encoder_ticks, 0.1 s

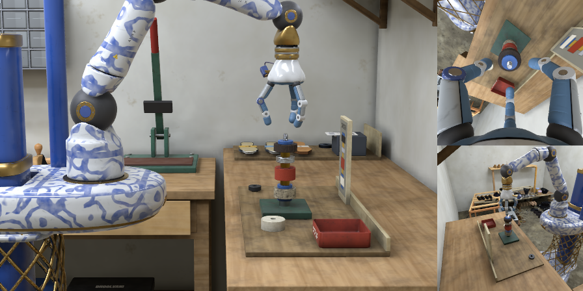R joints 12 22 19 90 -7 70 6, 530 19 250, 0 1 -100, 100 4 0, 71, tips 0 -44 147, 38 22 147, -38 22 147. Torso joints 540. Base. Camera 338 -1628 457, 2 99 -16, 100 -2 0
2186,2296,2264,3069,1967,2840,2115,71,0,-44,147,38,22,147,-38,22,147,540,0,0,2048

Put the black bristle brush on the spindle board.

2186,2299,2262,3076,1964,2830,2114,71,0,-43,147,38,22,147,-38,21,147,540,0,0,2048
